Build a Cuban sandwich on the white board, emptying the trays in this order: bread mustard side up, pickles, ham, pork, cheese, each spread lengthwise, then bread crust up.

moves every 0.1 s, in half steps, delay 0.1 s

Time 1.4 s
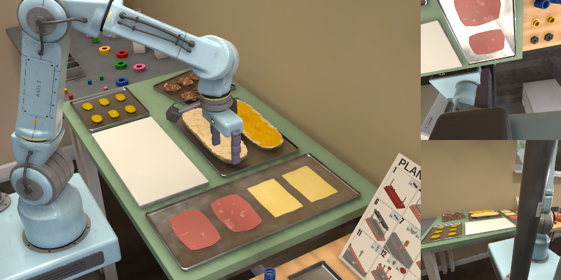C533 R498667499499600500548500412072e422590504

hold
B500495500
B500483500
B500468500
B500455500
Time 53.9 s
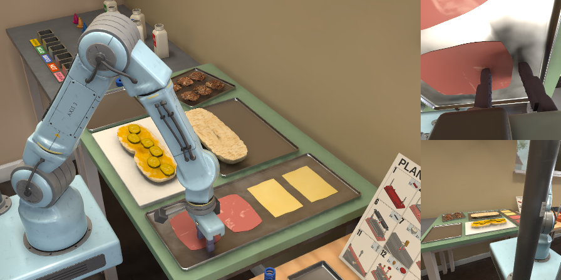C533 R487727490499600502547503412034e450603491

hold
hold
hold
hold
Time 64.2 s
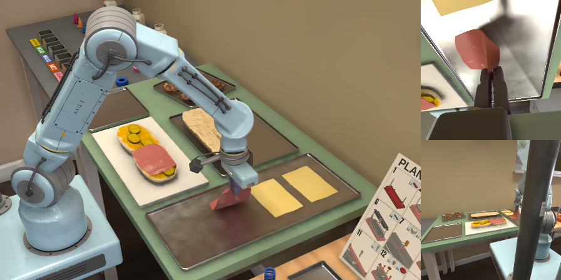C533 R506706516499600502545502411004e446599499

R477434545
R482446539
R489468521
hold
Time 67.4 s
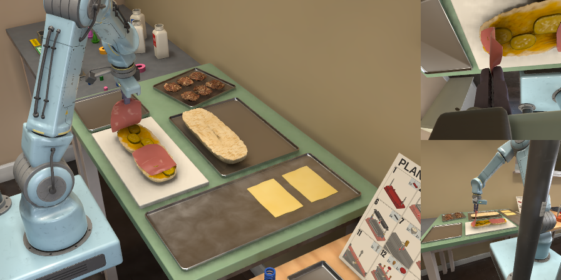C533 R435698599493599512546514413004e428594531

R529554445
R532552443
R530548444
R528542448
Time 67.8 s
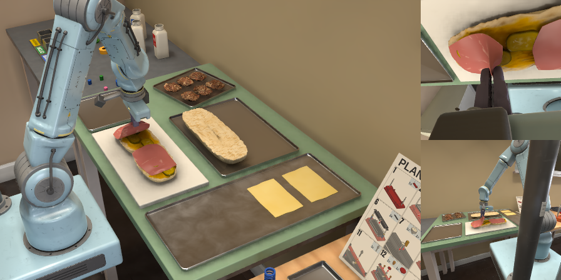C533 R441710587493599512546514413004e434596530

R523534455499500498520
R515520473
hold
R500500500500500500500
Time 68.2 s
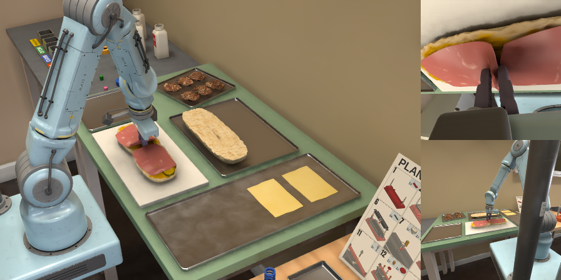C533 R445716580493599512547514413021e437597529

hold
hold
hold
hold
R502480503500498500500
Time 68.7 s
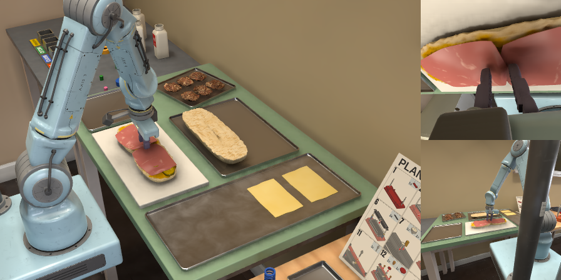C533 R445716580493599512547514413024e437597529

R504464509500494500540
R510464523497476502540e511502484
R515478536495456504540e540518500
R522486546494444505539
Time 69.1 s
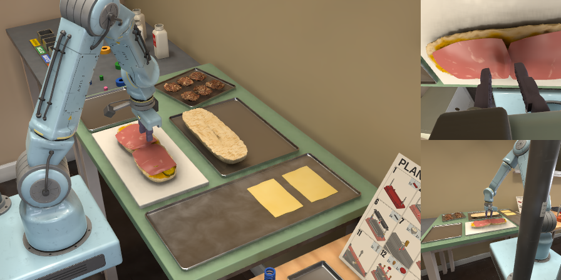C533 R447709584490599509561513422044e439598527

R522488549492438503500
R523492550492436503500
R523496550491436502500
R524498552491436502500
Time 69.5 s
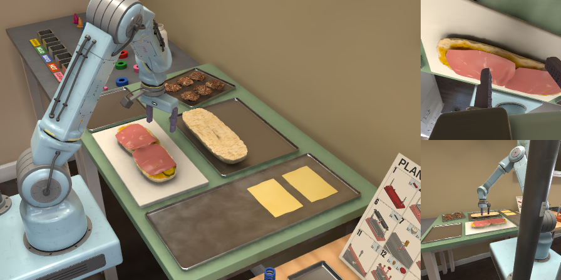C533 R452707595487599497590511458070e450605534

R523498553490436500500
R523498550492436499500
R522500551492436496500
R523500550492436496500
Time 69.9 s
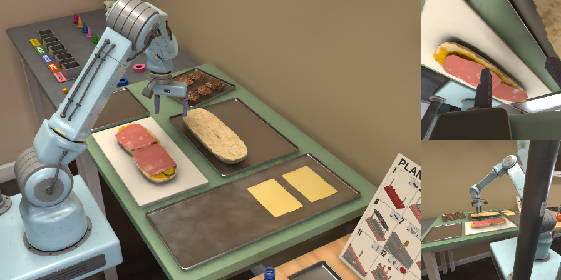C533 R457707606492598485600509503070e455613545

R524502552492436496500
R524502552494436495500
R523502550495436494500
R523504550494436492500
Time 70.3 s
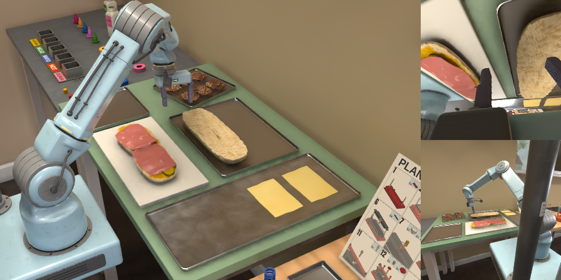C533 R462707618504597478587507549070e455620556

R523504550496436491500e496528541
R522506551496436491500
R523506550497436492500
R524506552498436491500
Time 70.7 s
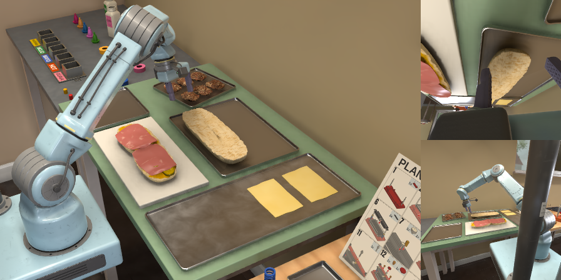C533 R467708629520596481555505583070e454626564

R526508551500436490500
R525510549502436489500
R523512550503436490500
R522514549503436490500e515518506
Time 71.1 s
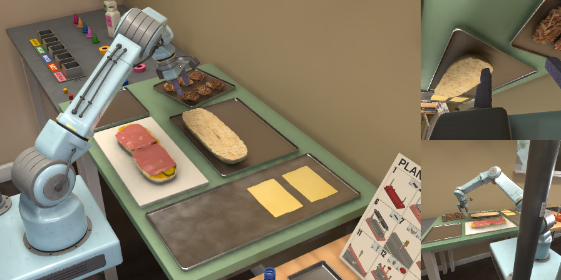C533 R472710640534594494510503599070e453629568

R523514550504436492500
R524518547504438492500
R521522544506440491500
R517528535505450494500
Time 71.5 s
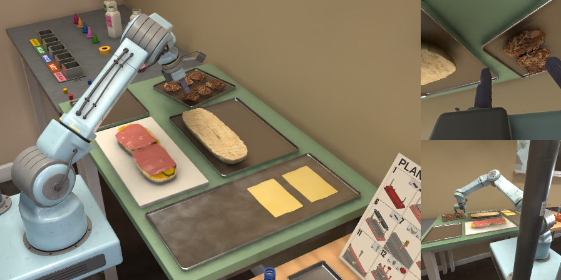C533 R477714650538592514464501593070e457634569

R514532525505462496500
R508522514503480498500
hold
hold
